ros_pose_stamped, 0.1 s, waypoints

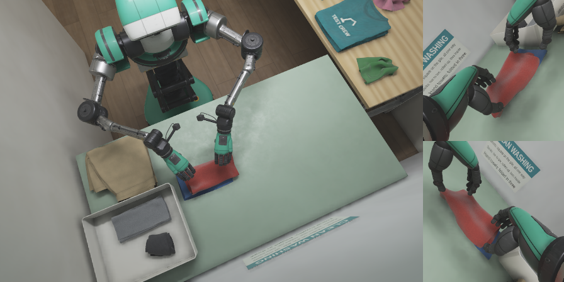R 692 -97 99, 18 8 -98, 89 41 20, 54, tips 15 12 125, 21 81 125, 4 82 125, -13 82 122, -27 84 110. L 694 58 96, 17 -10 -98, -87 44 -20, 55, tips 15 -12 125, 21 -82 125, 4 -82 125, -13 -82 122, -27 -84 109. Base. Camera 934 -54 1206, -27 9 -96, 39 92 -2
right_pose: {position: {x: 0.6922, y: -0.0969, z: 0.0992}, orientation: {x: 0.538, y: 0.837, z: 0.085, w: 0.054}}
right_gripper: {position: 0.0544}
right_thumb: {thumb_x: 0.0149, thumb_y: 0.0121, thumb_z: 0.1246}
right_index: {index_x: 0.0211, index_y: 0.0812, index_z: 0.1254}
right_middle: {middle_x: 0.0036, middle_y: 0.0818, middle_z: 0.1254}
right_ring: {ring_x: -0.0128, ring_y: 0.0818, ring_z: 0.1216}
right_little: {little_x: -0.0274, little_y: 0.0842, little_z: 0.1097}
left_pose: {position: {x: 0.6938, y: 0.0580, z: 0.0963}, orientation: {x: -0.520, y: 0.849, z: -0.086, w: 0.047}}
left_gripper: {position: 0.0547}
left_thumb: {thumb_x: 0.0147, thumb_y: -0.0120, thumb_z: 0.1245}
left_index: {index_x: 0.0210, index_y: -0.0818, index_z: 0.1254}
left_middle: {middle_x: 0.0040, middle_y: -0.0817, middle_z: 0.1252}
left_ring: {ring_x: -0.0129, ring_y: -0.0825, ring_z: 0.1219}
left_little: {little_x: -0.0270, little_y: -0.0843, little_z: 0.1090}
base: {forward: 0.0000, left: 0.0000, turn_left: 0.000}

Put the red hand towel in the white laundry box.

right_pose: {position: {x: 0.6933, y: -0.1015, z: 0.0828}, orientation: {x: 0.538, y: 0.837, z: 0.082, w: 0.052}}
right_gripper: {position: 0.0578}
right_thumb: {thumb_x: 0.0149, thumb_y: 0.0101, thumb_z: 0.1246}
right_index: {index_x: 0.0211, index_y: 0.0832, index_z: 0.1254}
right_middle: {middle_x: 0.0037, middle_y: 0.0819, middle_z: 0.1254}
right_ring: {ring_x: -0.0128, ring_y: 0.0838, ring_z: 0.1216}
right_little: {little_x: -0.0274, little_y: 0.0852, little_z: 0.1097}
left_pose: {position: {x: 0.6963, y: 0.0540, z: 0.0809}, orientation: {x: -0.522, y: 0.848, z: -0.082, w: 0.046}}
left_gripper: {position: 0.0577}
left_thumb: {thumb_x: 0.0147, thumb_y: -0.0100, thumb_z: 0.1245}
left_index: {index_x: 0.0209, index_y: -0.0820, index_z: 0.1254}
left_middle: {middle_x: 0.0040, middle_y: -0.0821, middle_z: 0.1252}
left_ring: {ring_x: -0.0128, ring_y: -0.0827, ring_z: 0.1219}
left_little: {little_x: -0.0274, little_y: -0.0845, little_z: 0.1092}
base: {forward: 0.0002, left: -0.0003, turn_left: 0.000}
